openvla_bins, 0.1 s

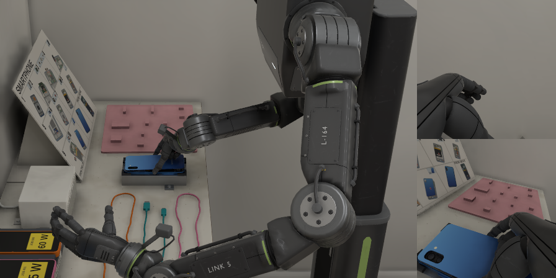R -137 60 1813, -57 74 37, -6 -48 87, 47, tips 13 -1 104, 13 81 105, 6 36 59, -8 35 52, -18 33 47. L -226 131 1254, -42 -59 69, 85 0 52, 81, tips 13 10 103, 18 -89 104, 3 -89 105, -11 -90 102, -24 -88 86. Base. Camera 971, 3 -88 -48

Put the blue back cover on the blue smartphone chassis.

128 128 128 128 128 128 159 128 127 128 128 128 128 128 128 128 128 128 128 128 128 128 128 128 128 128 128 128 255 128 128 128 128 128 128 128 128 128 128 128 128 128 128 128 128 128 128
